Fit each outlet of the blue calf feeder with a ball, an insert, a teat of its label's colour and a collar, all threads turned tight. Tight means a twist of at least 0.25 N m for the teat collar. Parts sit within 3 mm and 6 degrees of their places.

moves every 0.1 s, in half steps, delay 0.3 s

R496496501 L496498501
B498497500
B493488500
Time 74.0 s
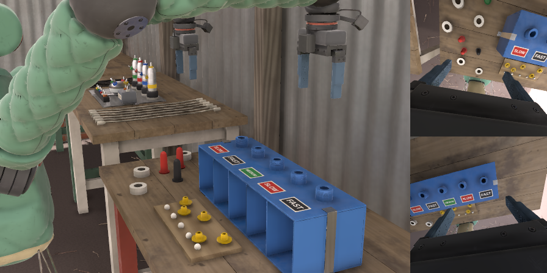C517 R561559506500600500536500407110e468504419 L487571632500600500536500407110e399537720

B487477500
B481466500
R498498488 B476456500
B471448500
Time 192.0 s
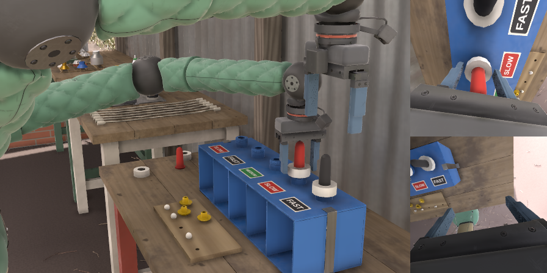C517 R553559446500600500536500407110e459504359 L556611526500600500409500459063e458563606

L496496501500386500500e504492486
L498496501500388500500
L498496501500386500500e506494485
L497496500500388500500
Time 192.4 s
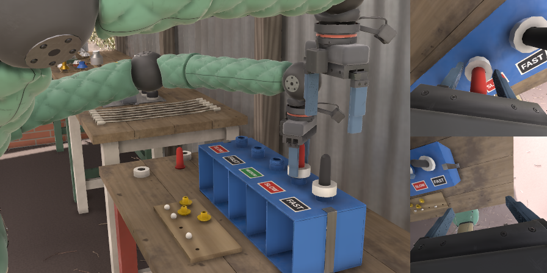C517 R553559446500600500536500407110e460504359 L556611526500600500469500405063e457559606

L496496501502386499500e505488483
L497498503502386499500
L498494501499386498500e505486483
L498496501499388498500
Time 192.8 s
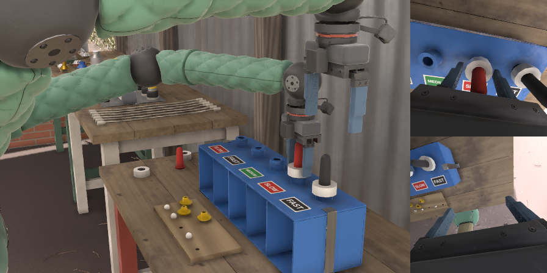C517 R553559446500600500536500407110e460504359 L556611526500600500550500413063e456556605

L497494500500398500500
L496498501500414500460e507498484
L497498503500446500460
L497496503500476500460
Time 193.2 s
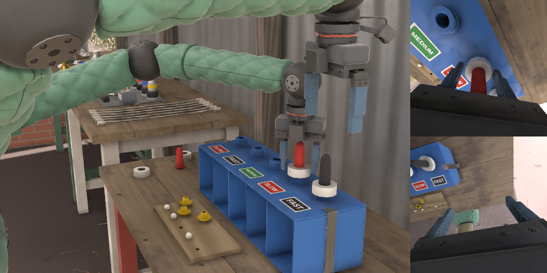C517 R553559446500600500536500407110e460504359 L556611526500600500597500477063e456551604

L496496501499494498490
L496496501499498498490
L496496501500500500490
hold
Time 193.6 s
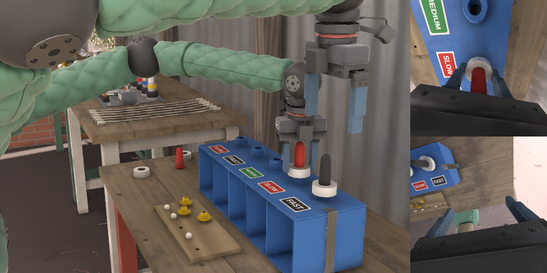C517 R553559446500600500536500407110e460504359 L556611526500600501599500511053e455550604

hold
hold
L496498501500548500500e511518488
L496498501500594500500
L496498501500616500500e515534493
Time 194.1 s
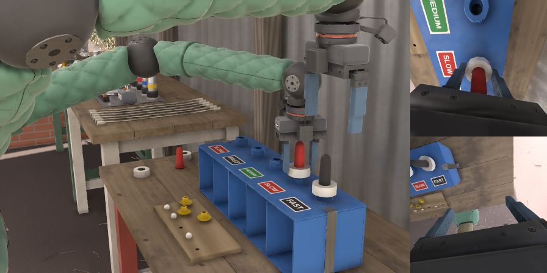C517 R553559446500600500536500407110e459504359 L556611526500600500599500511053e455550604

L496498501500614500500
L496498501500618500500e514532491
L496498501500616500500
L496498501500618500500e514534491
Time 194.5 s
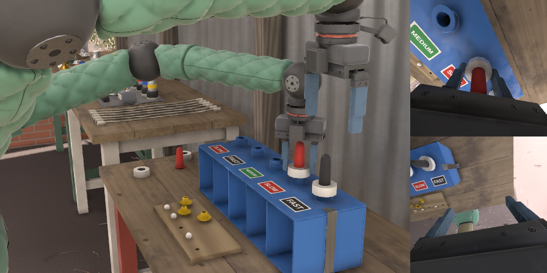C517 R553559446500600500536500407110e459504359 L556611526500600500581500442053e456554605

L496498501500618500500
L496498501500616500500e512528490
L496498501500614500500
L496498501500618500500e511528491
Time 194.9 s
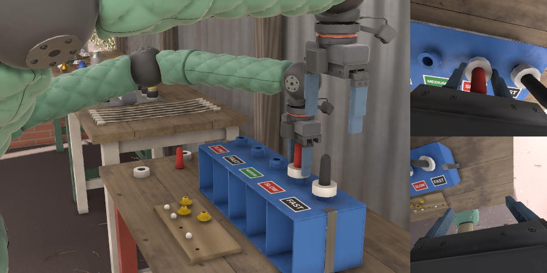C517 R553559446500600500536500407110e459504359 L556611526500600500510500401053e457558606

L496498501500618500500
L496498501500616500500e511524488
L496498501500616500500
L496498501500618500500e510524490
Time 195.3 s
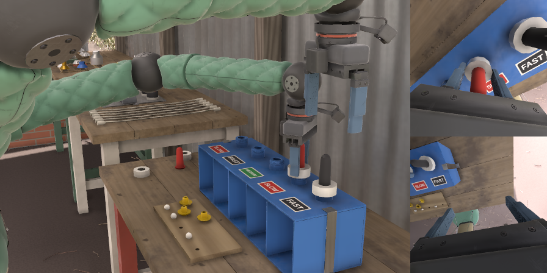C517 R553559446500600500536500407110e459504359 L556611526500600500442500418053e457561606

L497498503500616500500
L497498503500618500500e511518486
L497498503500616500500
L497498503500614500500
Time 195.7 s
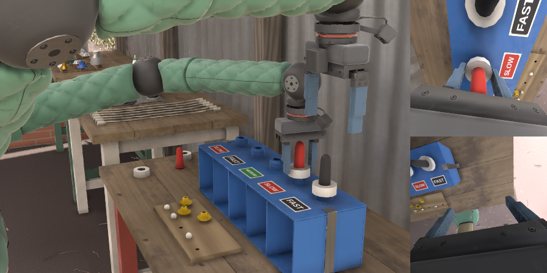C517 R553559446500600500536500407110e459504359 L556611526500600500400500498053e458565606

L497498503500616500500e511518486
L497498503500614500500
L497498503500612500500
L497498503500612500500e510516487
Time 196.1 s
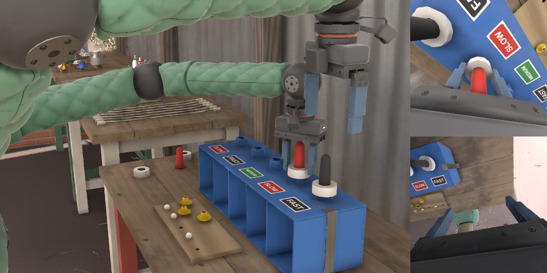C517 R553559446500600500536500407110e459504359 L556611526500600500433500574053e458567606

L497498503500614500500
L497498503502608499500
L497498503502594499510e510516487
L498498501500556500500
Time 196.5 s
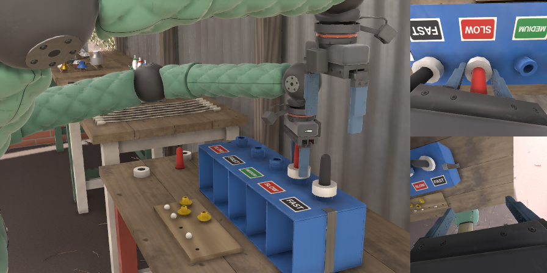C517 R553559446500600500536500407110e460504359 L556611526500600500508500600053e459569606

L497498500500522500500
hold
hold
hold
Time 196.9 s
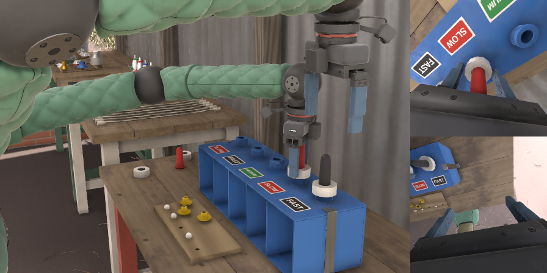C517 R553559446500600500536500407110e460504359 L556612526499600500550501586063e459571606

L497496503
L497496503
hold
hold
hold
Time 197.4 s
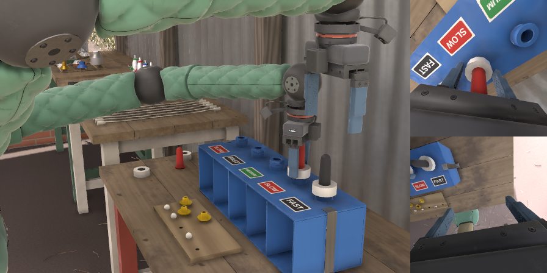C517 R553559446500600500536500407110e460504359 L556612526500600500550500586063e459571606

L497496500500456500500e506502488
L497496500500408500500
L497496500500386500500e504500489
L497498503500386500500
L497496503500388500500e506496488
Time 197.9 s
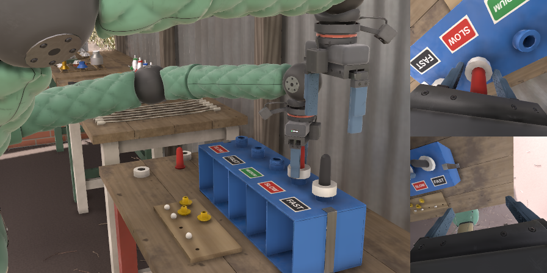C517 R553559446500600500536500407110e460504359 L556611526500600500521500598063e459570606

L497496503500386500500
L498496501502384499500e506492485
L497496500500386500500
L497496500500386500500e506500488
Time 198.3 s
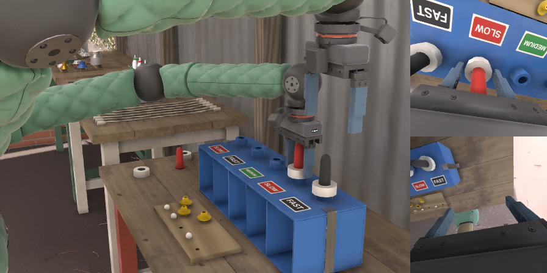C517 R553559446500600500536500407110e460504359 L556611526500600500442500581063e458568606

L497498503500384500500
L497496503500386500500e506494488
L497496500500386500500
L497496500500384500500e506492485
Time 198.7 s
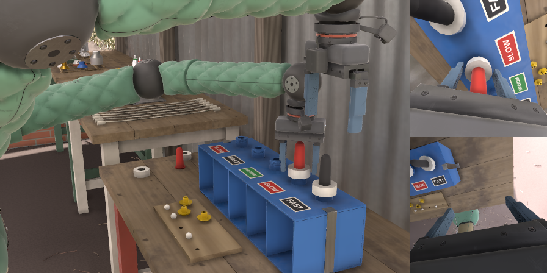C517 R553559446500600500536500407110e459504359 L556611526500600500401500511063e458566606

L497498500500386500500
L497494503500388500500e504496489
L497498503500388500500
L497498503500386500500e504492486
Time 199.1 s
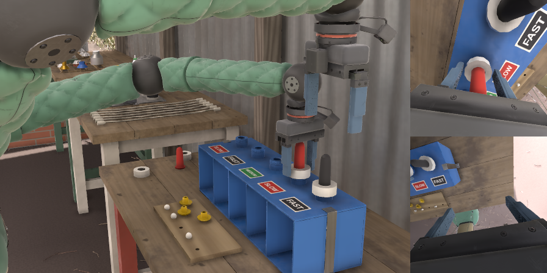C517 R553559446500600500536500407110e460504359 L556611526500600500425500433063e458562606

L497498500500384500500
L497494500499384498500e506490485
L497496500500386500500
L497496503500386500500e504492486
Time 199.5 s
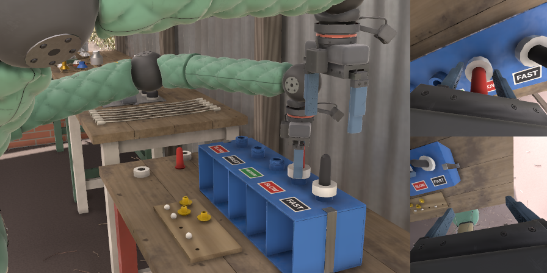C517 R553559446500600500536500407110e460504359 L556612526500600500498500400063e457559606

L498496501500386500500
L498496501500384500500e503488485
L496498501500388500500
L496496501502394499500e505488483
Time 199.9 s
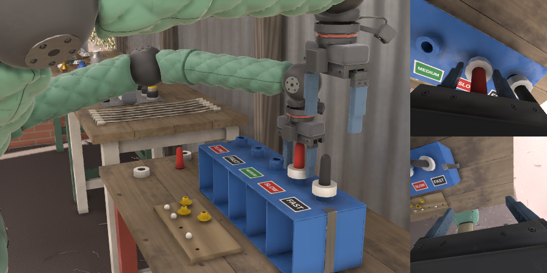C517 R553559446500600500536500407110e460504359 L556611526500600500573500432063e456555605

L497496500502412499460
L498496501499446498460
L497498503499476498460
L497498503500492500490
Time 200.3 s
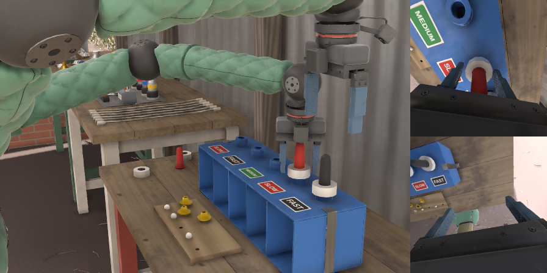C517 R553559446500600500536500407110e460504359 L556611526500600501600500493063e456552604

L497498503500500500490
L497498503500502500490
hold
hold
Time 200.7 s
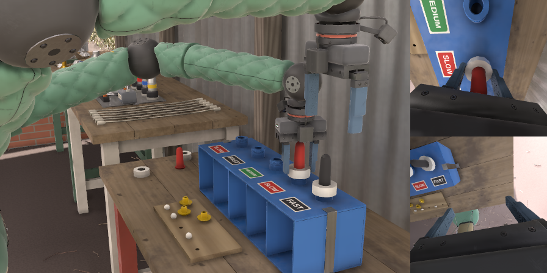C517 R553559446500600500536500407110e460504359 L556611526500600500599500511053e456551604

hold
L497498503500546500500e510516490
L497498503500592500500
L497498503500612500500e512532493
L497498503500616500500
L497498503500616500500e512532493
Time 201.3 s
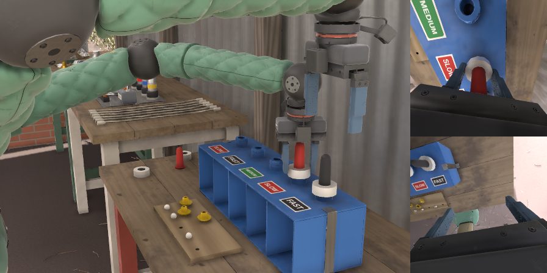C517 R553559446500600500536500407110e460504359 L556611526500600500598500480053e456552604

L497498503500616500500
L497498503500616500500e511532494
L497498503500616500500
L497498503500614500500e511528491
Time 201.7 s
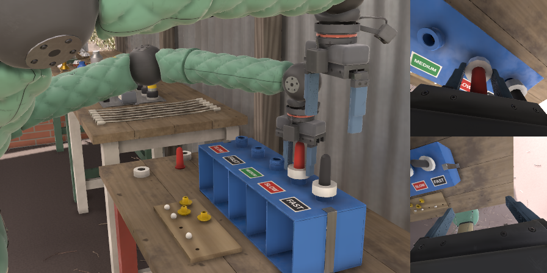C517 R553559446500600500536500407110e460504359 L556612526500600500550500414053e457557605

L497498503500614500500e511522488
L496498501500614500500
L496498501500614500500e513524487
L496498501500616500500
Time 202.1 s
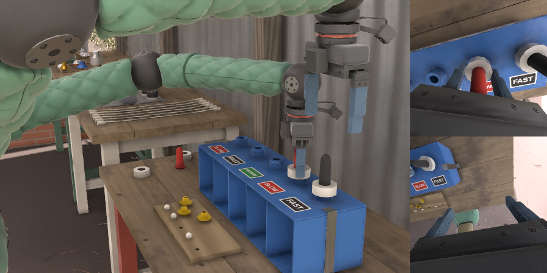C517 R553559446500600500536500407110e460504359 L556612526500600500469500405053e457560606

L496498501500614500500e511524488
L496498501500612500500
L496498501500612500500e511524488
L496498501500614500500
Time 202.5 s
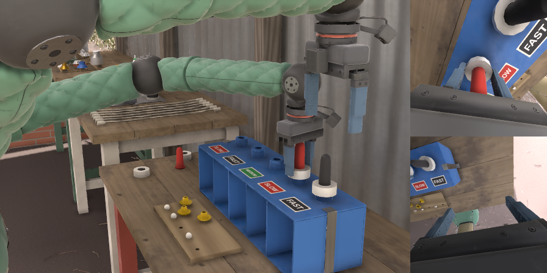C517 R553559446500600500536500407110e459504359 L556612526500600500409500460053e458564606

L496498501500614500500e510518487
L496498501500616500500
L496498501500616500500e510518487
L496498501500616500500
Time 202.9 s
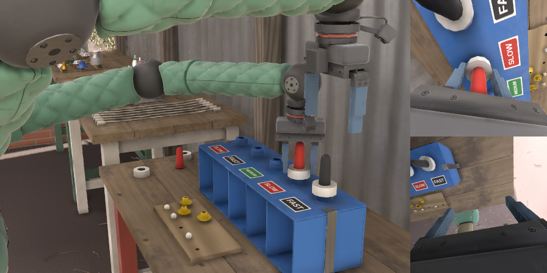C517 R553559446500600500536500407110e459504359 L556612526500600500408500539053e458567606

L496498501500614500500e510516487
L496498501500614500500
L496498501500612500500e508518488
L496498501500608500500
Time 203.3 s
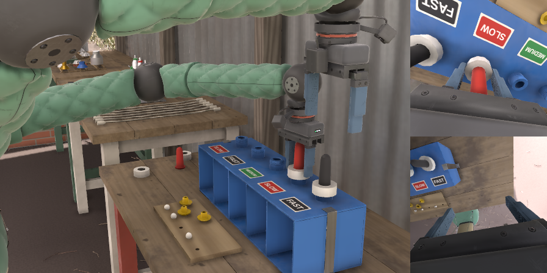C517 R553559446500600500536500407110e459504359 L556612526500600500468500595053e459569606

L496498501500592500510e510510484
L496498501500558500500
hold
L497498503500504500500
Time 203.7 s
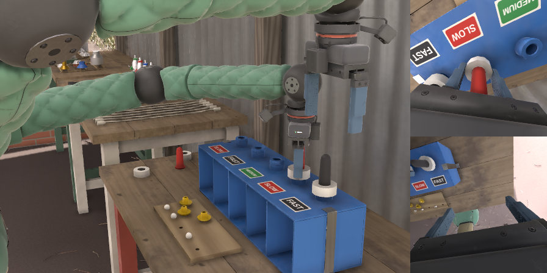C517 R553559446500600500536500407110e459504359 L556612526500600500542500591053e459570606

hold
hold
L497496500
hold
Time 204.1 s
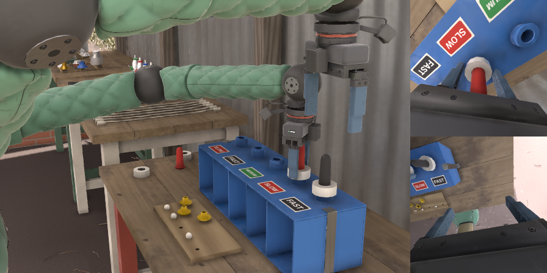C517 R553559446500600500536500407110e459504359 L556612526500600500551500586063e459570606

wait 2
L496496501500454500500
L496496501500408500500
L498496501500386500500e507500487
L498498501500386500500
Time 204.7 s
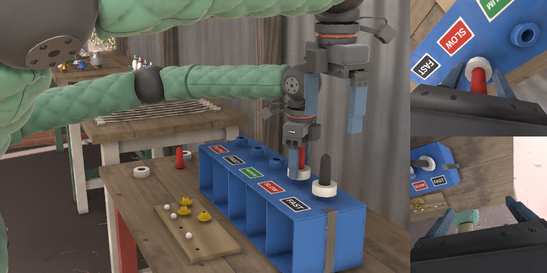C517 R553559446500600500536500407110e459504359 L556612526500600500540500592063e459570606

L497496500500386500500e506496488
L497498500500388500500
L498494501502386499500e504496489
L497496503500384500500
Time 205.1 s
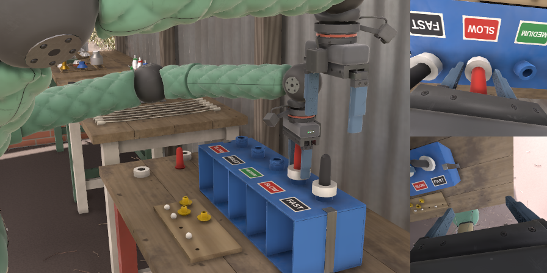C517 R553559446500600500536500407110e459504359 L556612526499600500459500591063e459569606

L497494503500386500500e504496489
L496498501500384500500
L497496500500386500500e506492485
L497498500500388500500
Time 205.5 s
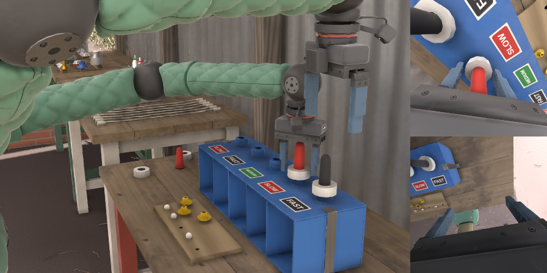C517 R553559446500600500536500407110e460504359 L556612526500600500405500532063e458567607

L498496501500386500500e506492485
L498496501500384500500
L497494503500386500500
L496498501500386500500e504498489
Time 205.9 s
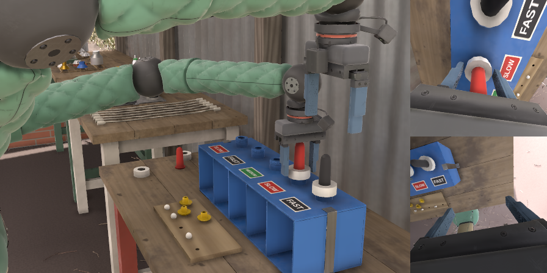C517 R553559446500600500536500407110e459504359 L556612526500600500413500451063e458564606

L497498503500386500500
L497496500500388500500e504492486
L497496500500384500500
L498496501500384500500e505488483
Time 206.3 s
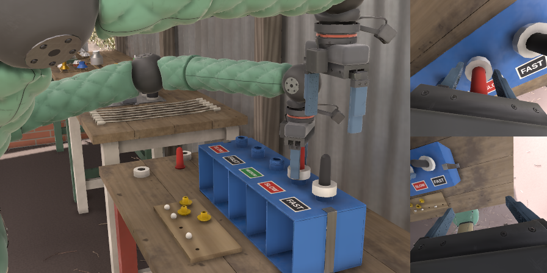C517 R553559446500600500536500407110e460504359 L556612526500600500477500403063e457561606

L497498503500386500500
L498496501502386499500e505490483
L497496500500388497500
L497496500499390498500e506492485
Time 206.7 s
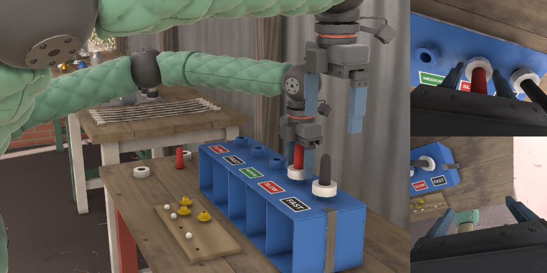C517 R553559446500600500536500407110e459504359 L556612526500600500558500419063e457557605

L496498501500396500500
L497494503500412500460e506492482
L496496501500444500460
L498496501499476498460
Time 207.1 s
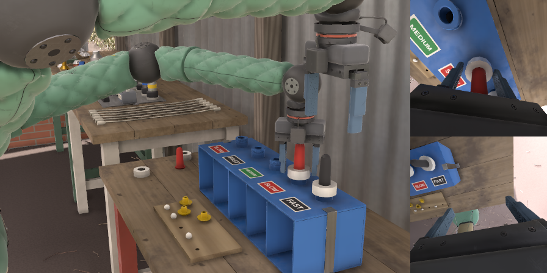C517 R553559446500600500536500407110e460504359 L556612526500600501599500485063e456553604

L497498500499494498460
L496498501500498500490
L496498501500500500490
L497498500500502500490
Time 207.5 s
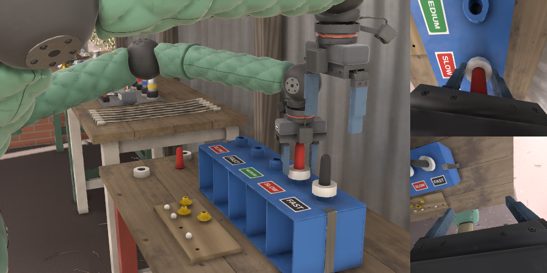C517 R553559446500600500536500407110e460504359 L556612526500600500599500511052e456551604

hold
hold
L496498501500500500500
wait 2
L496498501500542500500
L496498501500584500500e512528493
L496500501500602500500
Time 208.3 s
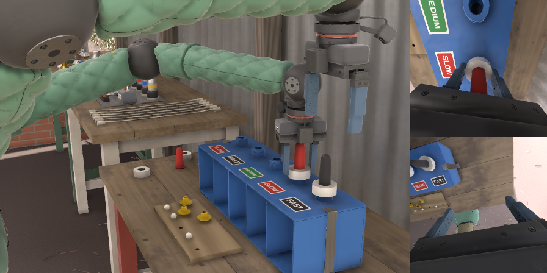C517 R553559446500600500536500407110e459504359 L556612526500600500599500511052e456551604

L496500501500606500500e512530493
L496500501500604500500
L496502501500606500500e512530493
L496502501498604501500
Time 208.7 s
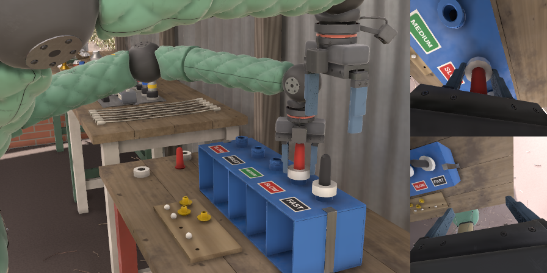C517 R553559446500600500536500407110e459504359 L556612526500600501590500456052e456555605

L496502501498604501500e514528489
L496504501500602500500
L496504501500604500500
L496504501500606500500e514528489
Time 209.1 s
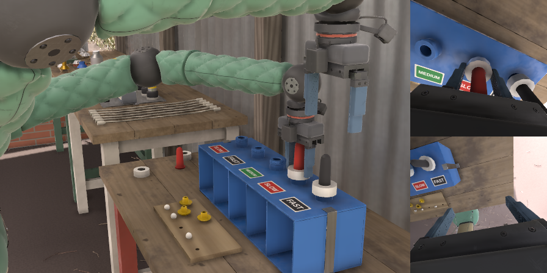C517 R553559446500600500536500407110e459504359 L556612526500600500535500406052e457559605

L496506501501606502500
L496506501501604502500
L496506501501604502500e510526490
L496506501500596500500
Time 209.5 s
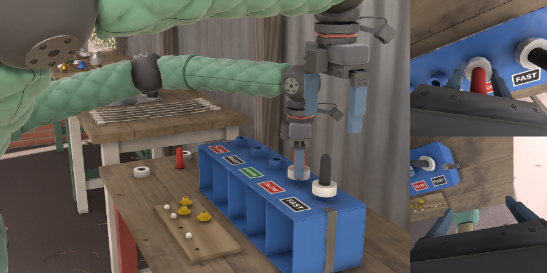C517 R553559446500600500536500407110e460504359 L556612526501600500463500407052e457562606

L496506501500584500500
L497506503500578500500e510522490
L497506503501574502500
L497506503501572502500
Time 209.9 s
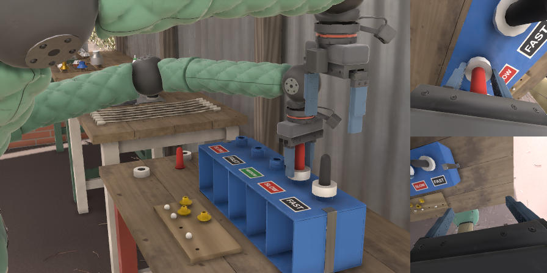C517 R553559446500600500536500407110e460504359 L556612526501600500411500454052e458565606

L497506503500568500500e510518490
L497502503498556501500
L497498503500544500500
L497498503500532500500
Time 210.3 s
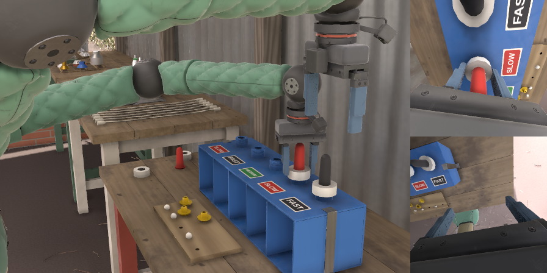C517 R553559446500600500536500407110e460504359 L556612526500600500400500504052e458566606

L497496503500524500500
L496498501500516500500
hold
hold
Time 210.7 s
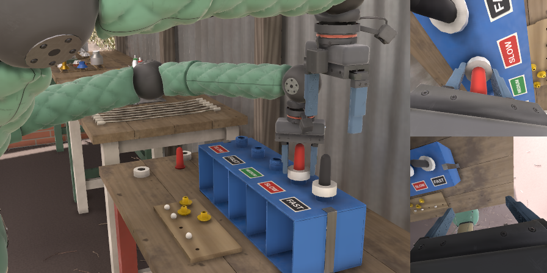C517 R553559446500600500536500407110e460504359 L556612526500600500405500530053e458567606

L496498501500508500513
hold
hold
hold
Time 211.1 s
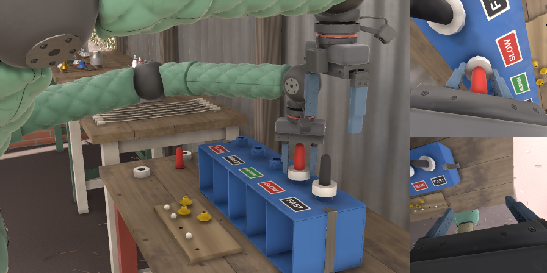C517 R553559446500600500536500407110e460504359 L556612526500600500405500532052e458567606

hold
hold
L497486500
L497472500
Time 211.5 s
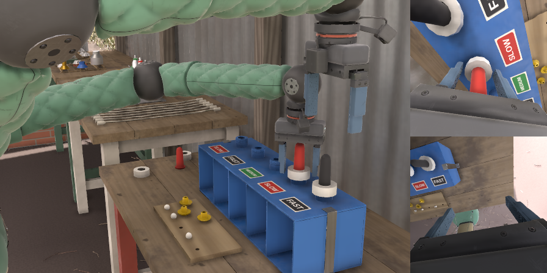C517 R553559446500600500536500407110e459504359 L556613526500600500406500535065e458567606

L497448500e506478479
L497430503e505470478
L497414503e505466475
L494414499500498500500e505470475
